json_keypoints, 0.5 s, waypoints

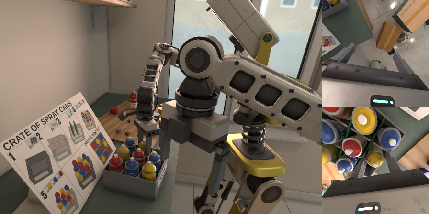R 432 -7 103, 0 0 -100, 36 -93 0, 56. L 386 395 308, 0 0 -100, -57 82 0, 110. Base. Camera 496 709 566, -15 -91 -38, -99 14 6
{"right": {"points": [431.6, -6.7, 223.3, 418.0, 28.5, 103.2, 445.7, -42.2, 103.4]}, "left": {"points": [385.8, 394.7, 428.3, 349.1, 448.3, 308.2, 422.7, 341.1, 308.3]}, "base": [0.0, 0.0, 0.000]}

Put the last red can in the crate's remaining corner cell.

{"right": {"points": [434.1, -81.7, 274.3, 419.4, -42.6, 154.5, 449.8, -119.8, 154.2]}, "left": {"points": [385.7, 395.0, 428.0, 349.4, 448.4, 307.8, 421.6, 340.2, 308.3]}}
